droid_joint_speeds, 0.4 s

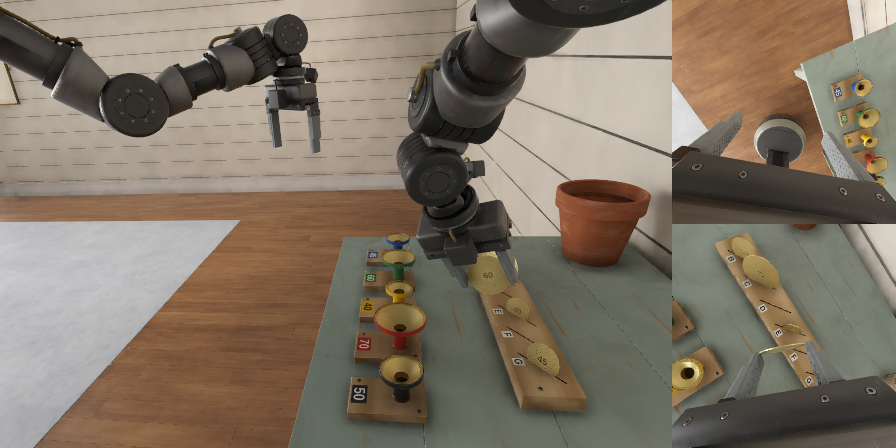R joints 70 40 -109 90 -45 -43 113, 585 -346 924, 47 -19 -86, 23 -92 32, 59. L joints 45 -12 -7 68 -7 -114 20, 640 107 1065, 0 0 -100, 0 -100 0, 110. Torso joints 930. Camera 65 -552 1231, 67 64 -38, 67 -74 -6

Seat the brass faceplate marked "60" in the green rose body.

[0.13, -0.36, -0.23, -0.01, -0.27, -0.13, -0.62, 0.51, 0.00, 0.00, 0.00, -0.01, 0.00, 0.01, 0.00, 0.00, 0.003]
